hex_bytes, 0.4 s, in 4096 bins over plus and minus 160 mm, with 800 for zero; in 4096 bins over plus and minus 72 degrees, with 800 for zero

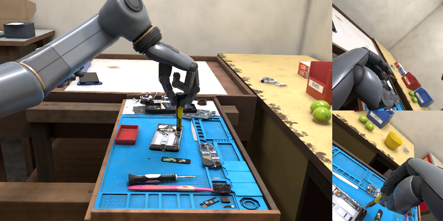R 36 223 657, 8 100 -1, 100 -8 -1, 4, tips 17 35 123, 24 57 125, 6 54 125, -14 43 56. L -221 193 743, 100 2 -6, -6 5 -100, 43, tips 17 -17 124, 26 -76 125, 6 -76 125, -13 -40 67. Camera 353, 1 36 93, 100 -3 0

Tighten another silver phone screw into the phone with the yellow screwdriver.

7E57CF80480D8662A0FFF8008008008008008008008008008008008008008058028008008008D8800800800800800800800800800800800800
